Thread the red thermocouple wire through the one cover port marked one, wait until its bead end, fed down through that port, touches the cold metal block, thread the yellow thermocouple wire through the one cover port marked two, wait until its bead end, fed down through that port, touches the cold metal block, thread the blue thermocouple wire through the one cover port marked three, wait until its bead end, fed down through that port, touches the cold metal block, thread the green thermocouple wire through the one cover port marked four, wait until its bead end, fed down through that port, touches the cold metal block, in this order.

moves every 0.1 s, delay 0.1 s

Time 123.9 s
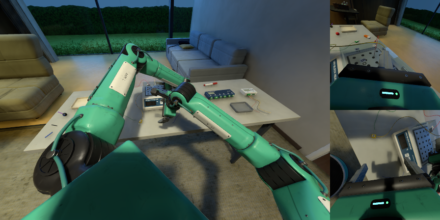C543 R493603358460580545507454589110e584590279 L480603438412517545546501589000e463542371

L500498499500500500500
hold
hold
hold
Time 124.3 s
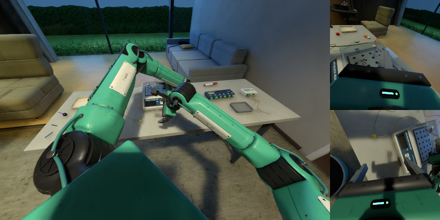C543 R493603358460580545507454589110e584590279 L480603438412517545546501589000e463542371

hold
hold
hold
hold
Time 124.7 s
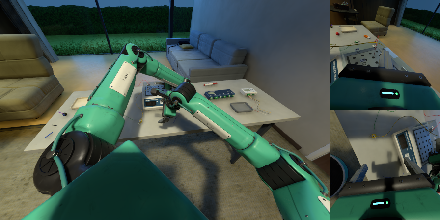C543 R493603358460580545507454589110e584590279 L480603438412517545546501589000e463542371

hold
hold
hold
hold
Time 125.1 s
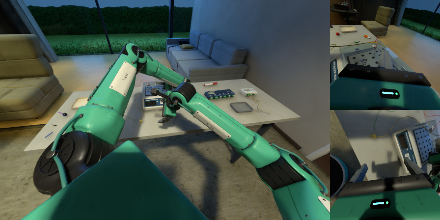C543 R493603358460580545507454589110e584590279 L480603438412517545546501589000e463542371

hold
hold
L500499498500500500515
hold
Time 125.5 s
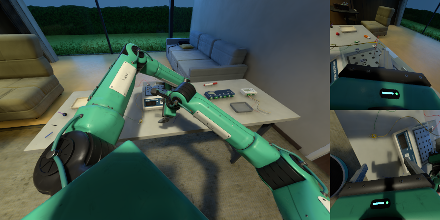C543 R493603358460580545507454589110e584590279 L480603438412517545546501589007e463542371

hold
hold
L502497498
L505496496
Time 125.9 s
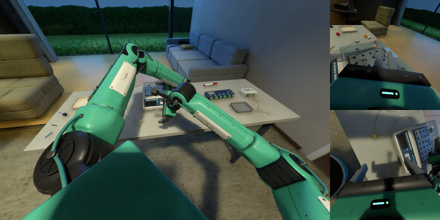C543 R493603358460580545507454589110e584590279 L480603438412517545546501589015e463542371

L509491493501500500511
L514485491
L514482491502499496500
L509483492505498491500
